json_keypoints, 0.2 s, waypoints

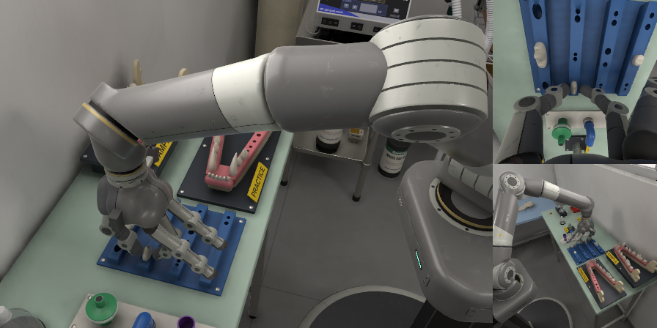R 615 47 48, -6 1 -100, -97 25 7, 19, tips 0 -22 176, 30 124 158, 0 20 179, -30 125 157. Base. Camera 480 554 746, -4 -72 -70, -100 1 5
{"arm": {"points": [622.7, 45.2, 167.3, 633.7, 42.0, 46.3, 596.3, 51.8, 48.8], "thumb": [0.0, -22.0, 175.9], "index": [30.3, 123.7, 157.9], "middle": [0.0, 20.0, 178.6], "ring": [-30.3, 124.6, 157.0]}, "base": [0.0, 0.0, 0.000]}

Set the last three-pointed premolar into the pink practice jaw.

{"arm": {"points": [622.6, 44.6, 165.8, 628.6, 42.8, 45.1, 601.3, 50.0, 47.0], "thumb": [0.0, -17.9, 175.9], "index": [30.3, 124.8, 157.2], "middle": [0.0, 14.0, 177.6], "ring": [-30.3, 124.3, 156.7]}, "base": [0.2, 0.0, 0.000]}
